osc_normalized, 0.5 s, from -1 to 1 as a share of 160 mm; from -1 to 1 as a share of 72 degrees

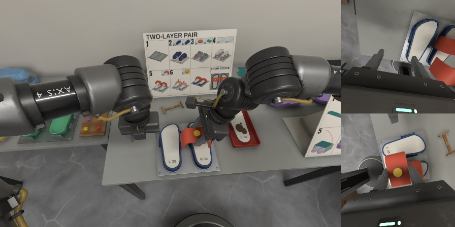R 485 94 170, 0 34 -94, 100 2 0, 51. L 498 267 148, 0 0 -100, 1 -100 0, 75. Base. Camera 260 194 640, 56 -4 -83, -7 -100 0

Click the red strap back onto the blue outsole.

[0.322, 0.465, -0.239, 0.000, 0.000, 0.000, 0.25, -0.100, 0.571, 0.043, 0.000, 0.000, 0.000, -0.36, 0.000, 0.000, 0.000]
